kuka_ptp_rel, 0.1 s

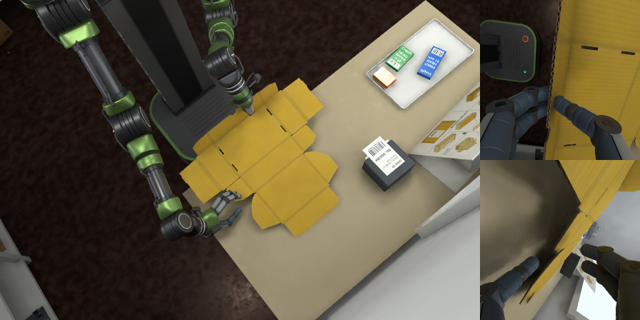R joints 14 37 46 33 -77 -128, 680 -181 882, -4 92 -39, -43 33 84, 52, tips 0 -35 145, 12 34 146, -12 34 147. L joints -30 7 122 -19 -95 -156, 468 35 973, -4 0 -100, 100 3 -4, 0, tips 0 -1 141, 12 -15 145, -12 -15 146. Torso joints 643. Base. Camera 1072 -209 2334, -33 8 -94, 61 78 -14

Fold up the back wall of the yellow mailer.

R: PTP_REL {A1 -0.99, A2 -0.26, A3 0.16, A4 -0.09, A5 0.18, A6 -0.27}
R: GRIP(52.4)
